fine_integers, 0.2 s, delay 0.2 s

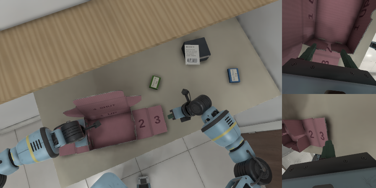R 469 -311 66, -3 48 -88, 12 -87 -48, 0. L 460 107 89, 3 0 -100, -100 -2 -3, 80. Base. Camera 365 -133 1069, 24 -5 -97, -18 -98 1
46947,-31102,6576,-26313,-1719,-80,0,46022,10695,8931,-22313,21779,-315,8034,0,0,0

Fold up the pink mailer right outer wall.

47289,-29473,1477,-26252,-686,102,0,46152,10874,7389,-22463,22004,26,8137,1,1,-1
